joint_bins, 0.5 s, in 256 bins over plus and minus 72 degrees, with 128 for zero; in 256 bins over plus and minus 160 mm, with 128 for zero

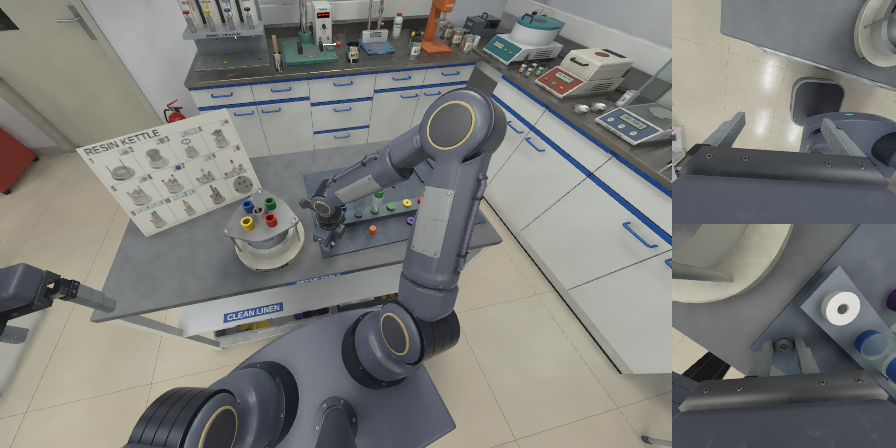R joints 2 33 16 118 -43 44 8, 388 -147 21, -1 0 -100, 63 -78 -1, 32. L joints -22 -19 -20 105 -26 93 2, 271 340 286, 0 0 -100, 0 -100 0, 110. Torso joints 485. Base. Head -22 55. Camera 39 -26 658, 53 -22 -82, -37 -93 0

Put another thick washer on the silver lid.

128 123 131 127 133 134 124 1 128 128 128 128 128 128 128 255 128 128 128 128 128 128
